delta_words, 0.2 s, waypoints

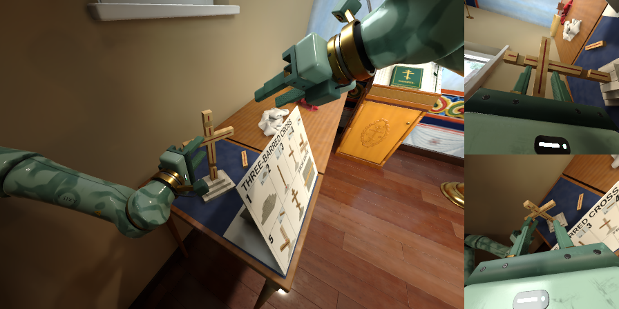R 77 132 318, -56 63 53, 83 39 41, 46. L -88 290 360, 37 1 93, 0 100 -1, 40. Base. Camera 523, 0 66 75, 100 0 0

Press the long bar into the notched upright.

R right 0 tipaway 0 L right 2 up 6 near 11 tipnear 11 ccw 11 tipright 7 open 6 B500500500
